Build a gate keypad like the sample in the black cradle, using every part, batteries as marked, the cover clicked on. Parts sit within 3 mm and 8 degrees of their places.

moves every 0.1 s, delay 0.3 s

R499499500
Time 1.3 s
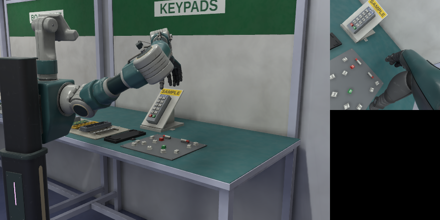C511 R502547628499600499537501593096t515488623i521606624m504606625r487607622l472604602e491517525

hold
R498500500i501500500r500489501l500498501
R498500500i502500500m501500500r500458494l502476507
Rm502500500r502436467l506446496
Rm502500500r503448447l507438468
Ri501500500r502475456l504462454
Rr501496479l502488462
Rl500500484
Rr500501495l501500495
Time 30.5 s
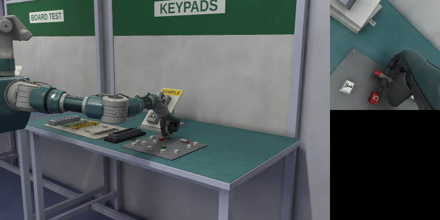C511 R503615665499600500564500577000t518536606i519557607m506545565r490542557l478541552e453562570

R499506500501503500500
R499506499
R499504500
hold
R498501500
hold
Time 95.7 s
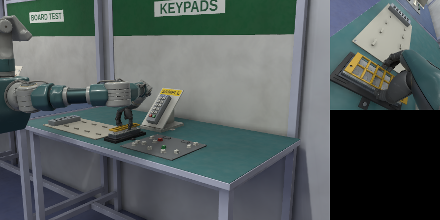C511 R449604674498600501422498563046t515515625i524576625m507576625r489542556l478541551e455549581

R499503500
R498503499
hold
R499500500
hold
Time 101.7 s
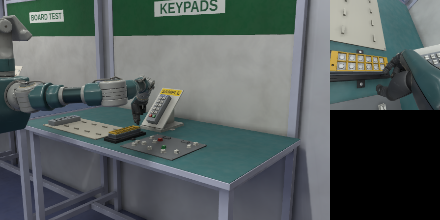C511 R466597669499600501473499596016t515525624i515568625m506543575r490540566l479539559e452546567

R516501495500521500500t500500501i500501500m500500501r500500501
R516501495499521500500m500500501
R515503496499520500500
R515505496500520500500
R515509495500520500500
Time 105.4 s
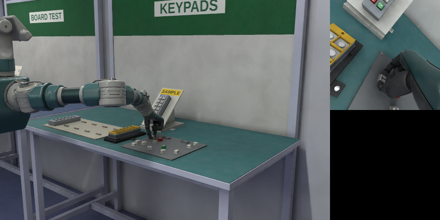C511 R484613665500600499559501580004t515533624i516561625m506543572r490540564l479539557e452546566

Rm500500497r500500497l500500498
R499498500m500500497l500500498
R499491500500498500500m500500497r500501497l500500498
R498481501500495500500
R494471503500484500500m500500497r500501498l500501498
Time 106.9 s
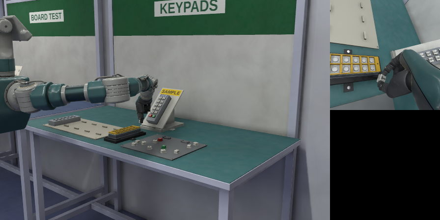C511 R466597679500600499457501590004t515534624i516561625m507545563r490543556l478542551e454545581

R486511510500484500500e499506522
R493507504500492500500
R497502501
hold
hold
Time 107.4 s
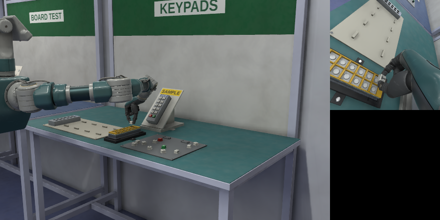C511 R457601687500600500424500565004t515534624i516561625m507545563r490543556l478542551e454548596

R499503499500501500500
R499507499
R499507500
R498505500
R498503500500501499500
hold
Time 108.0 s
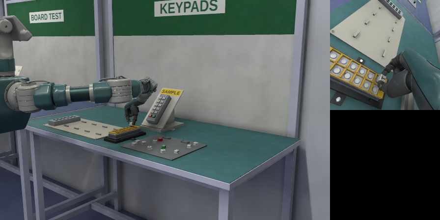C511 R457603687499600500424500565004t515534624i516561625m507545563r490543556l478542551e454549596

R499500500
hold
Rt502510497i501490497
hold
Rt502507498i501492498
Rt500503499i500497499
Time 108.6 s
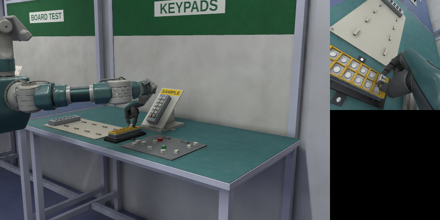C511 R457604687500600500425500566004t515534624i516561625m507545563r490543556l478542551e454549596

Rt499500500i500501500
Rt499499500i500501500
Rt499498500i500502500
Rt500498500
hold
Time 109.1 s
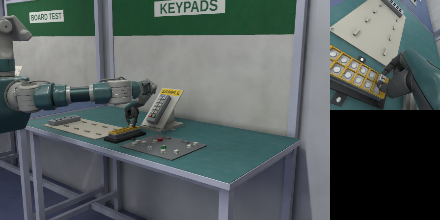C511 R457604687500600500425500566006t515533624i516563625m507545563r490543556l478542551e454549596

Rt500498500m500500502r500499502l500499501
Rt500498500i500501500m500498506r500496504l501498505
Rm500499505r500499505l500499503
Rm500499507r500499503l501498505
Rt500499500i499500500r499501504l500499504
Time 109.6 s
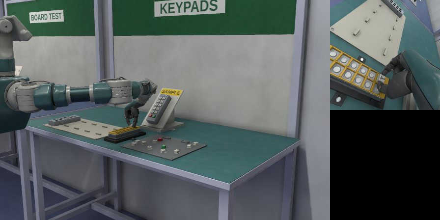C511 R457604687500600500425500566010t515530624i516564625m507545565r490542558l478541553e454549596

Rm500500505
R498498499r500501503
R498492499r500500502l501500501
R500486497m499500501l501500501
R505485487500501500500r500499501
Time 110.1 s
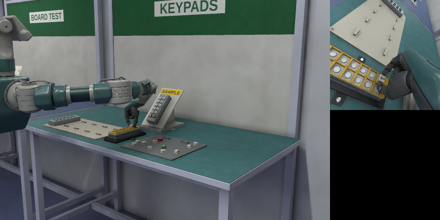C511 R457604687500600500425500566011t515529624i515565625m507544573r490542563l478539558e455549596

R510487474500503500500t500499500i500501500r500499501
R516491461500506500500m500500501
R519495453500507500500r500499501e498499457
R521498449500508501500e496499457
R521499449499509501500
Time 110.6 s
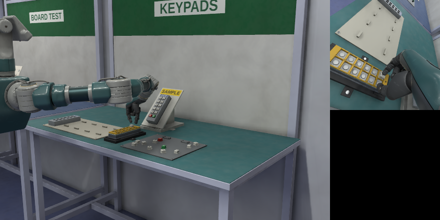C511 R461598677500600500428500569012t515528624i515566625m506544574r490541565l479539559e455548586

R521503450499508500500
R520506452500507500500
R516513461500506500500
R511519473499505500500
R505521486499503500500
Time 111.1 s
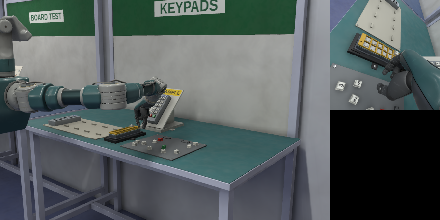C511 R474599650499600500439499579012t515528624i515566625m506544574r490540566l479539559e451550562

R501517495
R499509498
R499502499500501499500
hold
R499499500500500500500
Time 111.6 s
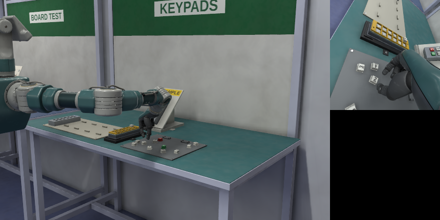C511 R477608642499600500443500582012t515528624i515566625m506544574r490540566l479539559e449552557

hold
hold
R494504498500498500500
R491508496500496500500
R493509496
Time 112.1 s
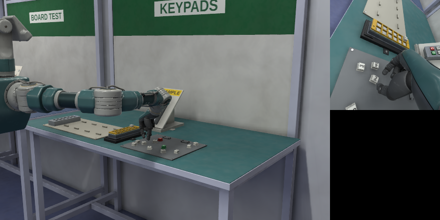C511 R477608642499600500443500582012t515528624i515566625m506544574r490540566l479539559e449552557

R496508498
R498507499
R499505500
hold
hold
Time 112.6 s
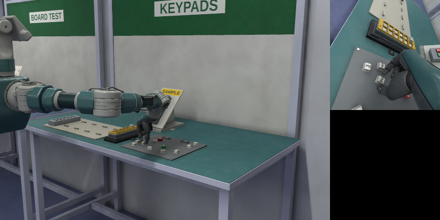C511 R475613641499600500440500580012t515528624i515566625m506544574r490540566l479539559e449554556

Rt500502500i500497500
Rt500505500i500495500
hold
Rt500504500i500495500
Rt500504500i501495500
Ri501495500
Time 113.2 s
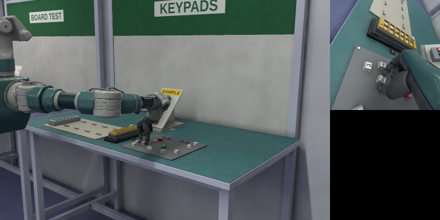C511 R475613641499600500441500580006t515531624i515562625m506544574r490540566l479539559e449554556

Rt500502499i500497499
Rt501506498i501493497m500500498r500500498l500500499
Rt501511497i501489496m500500497r500500497l500500497
Rt501511496l501500497
Rt501512497m500500497r500500497
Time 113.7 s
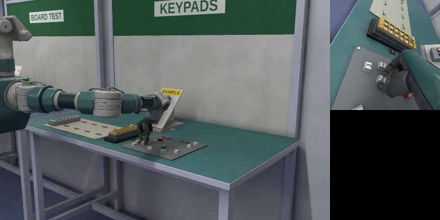C511 R475613641499600500441500580004t515532624i516559625m506544574r490540566l479539559e449554556

Ri502490497m500500497r500500497l501501498
Rm500500497l500500498
Ri502489496m500500497r500500497l500500498
Rm500500497l500500498
R498498500m500500497r500501497l500501498
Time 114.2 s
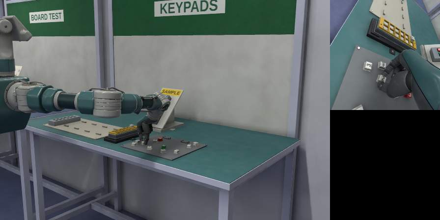C511 R475613641499600500441500580003t515534624i516559626m506544569r490540561l479540555e449554556

R498491500500501500500
R498481501500504500500m500500497r500501498l500501498e498493498
R496470507500514499500
R494464515500525499500
R490470526500532500500m500501498r500501499l500501499
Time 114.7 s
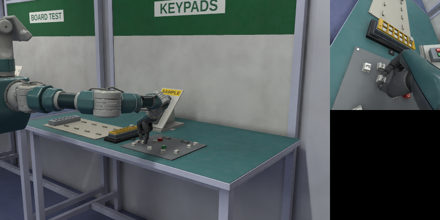C511 R475609641499600500442500582003t515534624i516559625m506544566r490541558l478541552e449552555

R487479536500536500500
R486489540500536500500
R486496539501535500500r499502499
R486500538501535500500e508491523
R486500538501535500500e509486529
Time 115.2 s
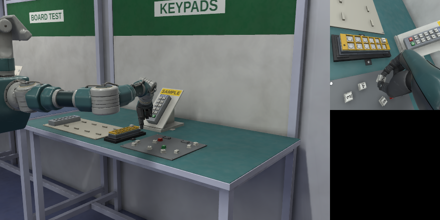C511 R470597656500600499496501600003t515534624i516559625m506545563r490542556l478542551e448549555

R486501540500534499500
R485503542500533499500
R487507536500527499500
R492511523500517500500
R496511510500509500500
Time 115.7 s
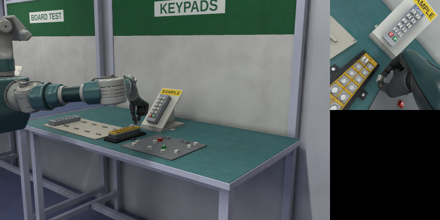C511 R463597677500600499556501583003t515534624i516559625m506545563r490543556l478542551e453543573

hold
Rt502511497i501490497
hold
hold
R498502500
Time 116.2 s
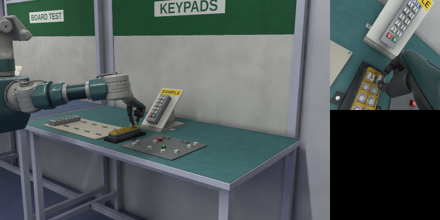C511 R461601683500600499569501572003t515534624i516559625m506545563r490543556l478542551e454543583

R499505500500501500500
R499507500500502500500
R499506500
R499504500
hold
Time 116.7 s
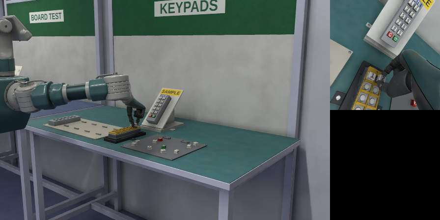C511 R461603683500600499570501572003t516534624i516559626m506545563r490543556l478542551e454543583

hold
hold
R498500500
Rt501505499i501495499
Rt500499500i500501500
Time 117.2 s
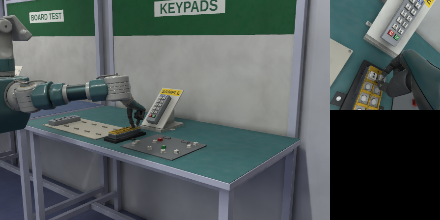C511 R461604683500600499570501571003t516534624i516559626m506545563r490543556l478542551e454544583

hold
Rt500499500i500502500
Rt500498500i499503500
Rt500497500i499504500
Ri499504500
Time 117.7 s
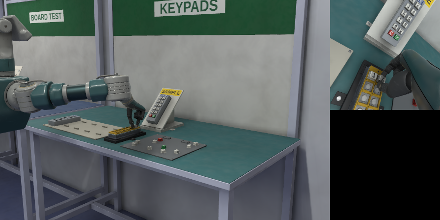C511 R461604683500600499570501571006t515532625i516560626m506545563r490543556l478542551e454544583

Rt500499500i499504500
hold
Ri499503500
hold
hold
hold
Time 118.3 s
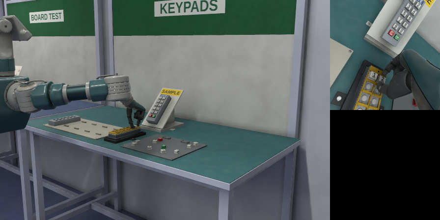C511 R461604683500600499570501571011t515529625i515565625m506545562r490543556l478542551e454544583

R499492499500498500500
R499485495500495500500
R500483482500485500500i500499500m500500502r500499502l500499501
R501487469500474500500t500497500i500501500m500499507r500498506l501498505
R502493462500467500500m500499505r500499504l500498504
R502497463500464500500m500499507r501497505l501498506
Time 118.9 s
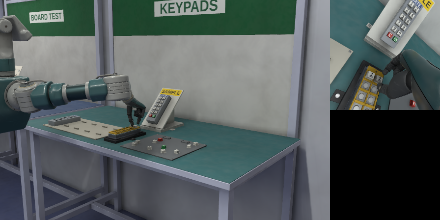C511 R462600680500600499562501578011t515530625i515566625m506545563r490543556l478542551e454543578

R502499465500463500500m500500505r500498504
R502499467500463501500m500500505l501499504
R502499468500463501500r500500502e493505482
R502499468500462501500m500500502r500500502e495502488
R501501466500462500500r500501502
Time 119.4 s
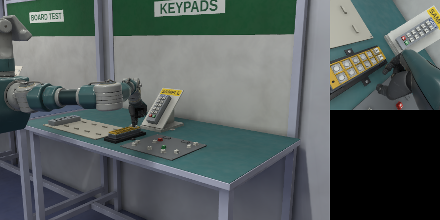C511 R463598661500600499502501600014t515527625i515567625m507544572r490539564l479539558e449549557

R501504466500463500500
R501512467500464501500
R501519471499466501500
R500522481499475501500
R499519492499485500500
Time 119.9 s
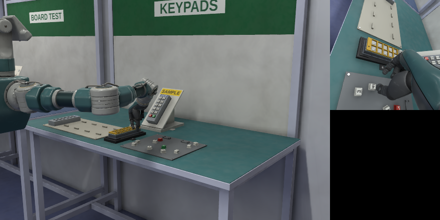C511 R465600643500600501439500579014t515527625i515567625m507543574r490540566l479539559e448551553

R498511498499493500500
R498504499499497500500
hold
hold
R497504496
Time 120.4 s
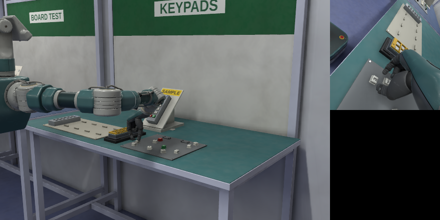C511 R465608638499600500420499560014t515527625i515567625m507543574r490540566l479539559e449552556

R495508493
R495509494
R497509497
R498507500
R499504500
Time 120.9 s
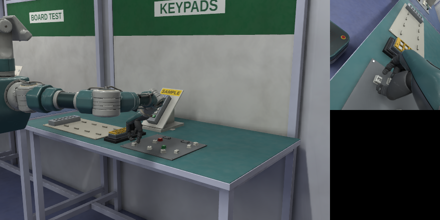C511 R464611636499600500420500560014t515527625i515567625m507543574r490540566l479539559e448553554

R498502500
hold
hold
R499499500t500504500i500497500
Rt500506500i500495500
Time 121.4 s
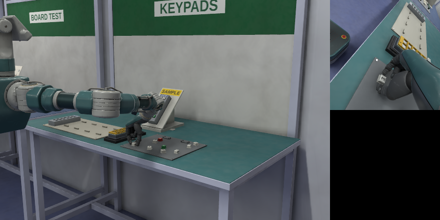C511 R464613636499600500420500560014t515527625i515567625m507543574r490540566l479539559e448553554

hold
Rt500505500i501495500
Rt500505500i501495500
Rt500501500i500498500
Rt500505498i500495498r500500499
Rt501509497i501491497m500500497r500500497l500501498
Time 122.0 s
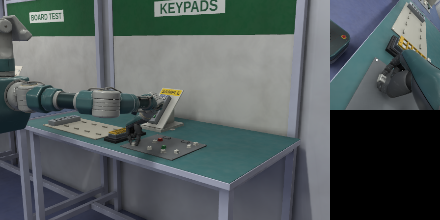C511 R464613636499600500420500560006t515532625i515562626m507543574r490540566l479539559e448553554

Rt501512496i502489496l501500497
Rm500500497r500500497l501501497
Rt501512496i502489496m500500497r500500497l501501497
Ri502489497m500500497r500500497
Rm500500497r500500497l500500498
R499498500t501511497m500500497r500500497l500500498
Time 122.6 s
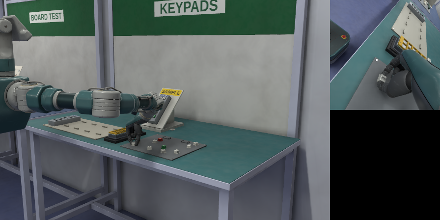C511 R464613636499600500420500560003t515534624i516561625m507544571r490540563l479539556e448553554

R499491500500503500500
R498483500500507500500i501488496m500500497r500501497l500501498
R497476502500518499500
R497473506500530499500m500500497l500501498
R496475510500536500500
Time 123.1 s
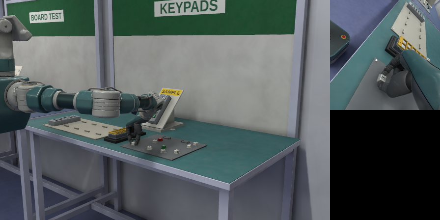C511 R464611636499600499422500562003t515534624i516561626m507544567r490540559l479540553e447553553

R496480514500537500500m500501498r500501499l500501499
R495486517500537500500
R494489519501537500500
R493493520501536500500r499502500
R494495519501536499500
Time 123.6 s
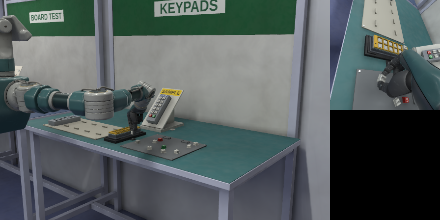C511 R463599641499600499468501595004t515534624i515561625m507544563r490541556l478542551e443553544

R494497519500537500500
R493499519500537500500
R494500519500537500500e511489524
R494499519500537499500e514486531
R494498519500537499500e515487538
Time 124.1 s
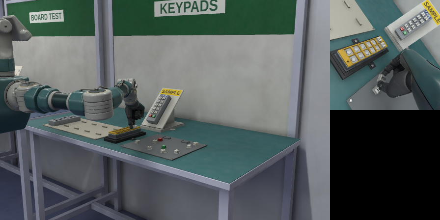C511 R460597651499600499535501594004t515534624i515561625m507545563r490543556l478542551e445552548

R494500519500538500500e515489544
R494500519500538500500e513487551
R494500519500537499500
R494500519500537499500
R494500520500537500500
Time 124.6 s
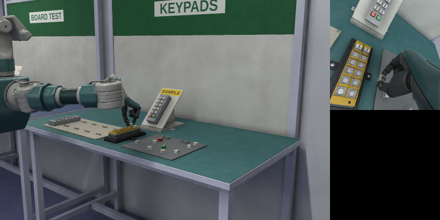C511 R458597661499600500587501550004t515534624i515561625m507545563r490543556l478542551e453545570

R493501521499537501500
R493501522499537500500e494490558
R492503524499537500500e488480557
R493503524500535500500e484479553
R494507519500529499500e485487542
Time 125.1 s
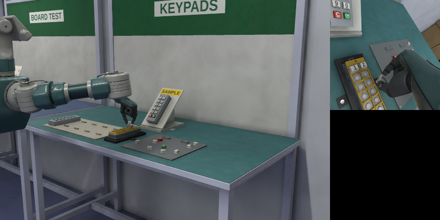C511 R455597672499600499599501484004t515534624i515561625m507545563r490543556l478542551e453541600

R496510513500521499500e488494530
R498507506500511500500e493498517
R499502501
hold
hold
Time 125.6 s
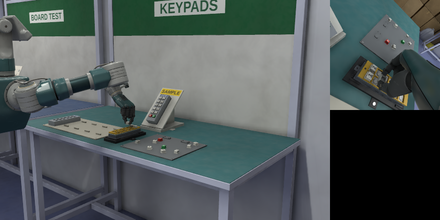C511 R453601682500600499577499437004t515534624i515561625m507545563r490543556l478542551e446534620

R499503501500498500500
R499506501e499498501
R499507500501498500500e498495502
R498505500e498494501
R498503499500500500500
